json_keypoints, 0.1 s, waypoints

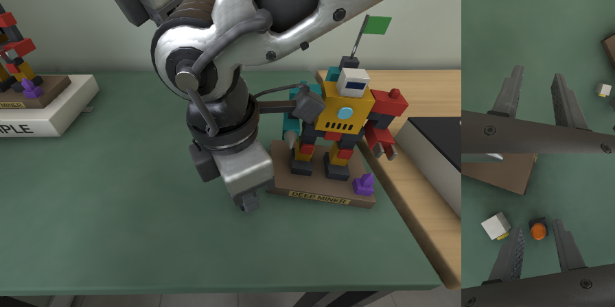R 308 17 34, 10 -18 -98, -88 -48 0, 32. L 475 135 159, 27 -26 -93, -70 -71 0, 32. Base. Head 8 45. Camera 121 11 297, 70 10 -70, 14 -99 0
{"right": {"points": [295.6, 39.0, 150.9, 330.7, 29.6, 33.6, 284.9, 4.3, 33.6]}, "left": {"points": [442.7, 166.3, 270.8, 456.4, 116.5, 159.3, 492.9, 153.8, 159.4]}, "base": [0.0, 0.0, 0.000], "head": [0.141, 0.781]}

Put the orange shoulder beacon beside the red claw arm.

{"right": {"points": [296.7, 38.3, 141.5, 331.4, 28.4, 24.1, 285.4, 3.4, 24.3]}, "left": {"points": [442.8, 166.5, 270.6, 456.2, 116.7, 159.2, 492.9, 153.8, 159.2]}, "base": [0.0, 0.0, 0.001], "head": [0.139, 0.769]}
